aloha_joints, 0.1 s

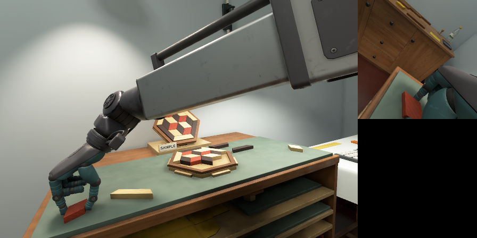R joints -19 78 204 38 -58 -69, 701 340 858, 1 5 -100, 29 95 5, 15, tips 15 20 121, 16 65 123, 6 35 84, -9 31 76, -18 31 67. Torso joints 700. Base. Camera 269 353 1077, 82 -56 -13, -57 -82 -6
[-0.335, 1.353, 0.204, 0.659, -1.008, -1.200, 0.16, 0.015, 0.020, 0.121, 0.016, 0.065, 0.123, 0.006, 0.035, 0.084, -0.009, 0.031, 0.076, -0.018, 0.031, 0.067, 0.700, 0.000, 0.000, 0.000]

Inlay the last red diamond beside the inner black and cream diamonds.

[-0.333, 1.365, 0.199, 0.661, -1.010, -1.190, 0.00, 0.016, 0.030, 0.119, 0.017, 0.054, 0.121, 0.006, 0.033, 0.079, -0.009, 0.030, 0.072, -0.016, 0.031, 0.063, 0.700, 0.000, 0.000, 0.000]
